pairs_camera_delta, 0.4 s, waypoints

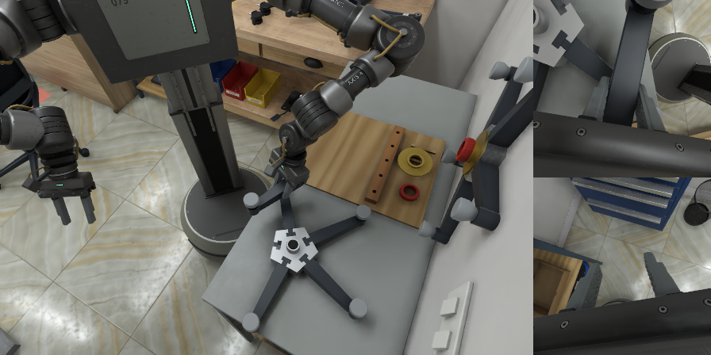R -485 107 820, 7 92 37, -100 6 4, 56. L 43 34 911, -16 66 73, -56 -67 49, 33. Camera 884, -7 -55 -83

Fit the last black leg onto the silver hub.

R: position x=+0 y=+0 z=+0 | L: position x=-56 y=+63 z=-38 rotation rx=+1.7 ry=+14.8 rz=+22.7 grip=-12
